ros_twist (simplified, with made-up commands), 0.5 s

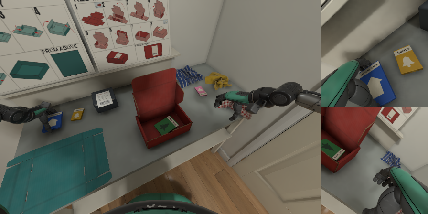R 459 -285 933, 4 3 -100, 86 50 5, 70, tips 16 4 124, 21 89 125, 4 89 125, -12 90 122, -28 92 108. L 467 556 831, -2 -4 -100, -90 -44 4, 96, tips 4 1 124, 21 -120 116, 4 -121 118, -13 -121 114, -28 -114 95. Base. Head 0 45. Camera 109 1 1362, 66 0 -75, 0 -100 0

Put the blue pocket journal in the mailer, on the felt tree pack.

right_twist: {linear: {x: 0.000, y: 0.000, z: 0.000}, angular: {x: 0.00, y: 0.00, z: 0.00}}
right_gripper: {position: 0.070}
right_thumb: {thumb_x: 0.000, thumb_y: 0.000, thumb_z: 0.000}
right_index: {index_x: 0.000, index_y: 0.000, index_z: 0.000}
right_middle: {middle_x: 0.000, middle_y: 0.000, middle_z: 0.000}
right_ring: {ring_x: 0.000, ring_y: 0.000, ring_z: 0.000}
right_little: {little_x: 0.000, little_y: 0.000, little_z: 0.000}
left_twist: {linear: {x: -0.092, y: -0.218, z: 0.110}, angular: {x: 0.03, y: 0.00, z: -0.74}}
left_gripper: {position: 0.092}
left_thumb: {thumb_x: 0.000, thumb_y: 0.000, thumb_z: 0.000}
left_index: {index_x: 0.000, index_y: 0.000, index_z: 0.000}
left_middle: {middle_x: 0.000, middle_y: 0.000, middle_z: 0.000}
left_ring: {ring_x: 0.000, ring_y: 0.000, ring_z: 0.000}
left_little: {little_x: 0.000, little_y: 0.000, little_z: 0.000}
cmd_vel: {linear: {x: 0.000, y: 0.000}, angular: {z: 0.000}}
head: {pan: 0.00, tilt: 0.00}
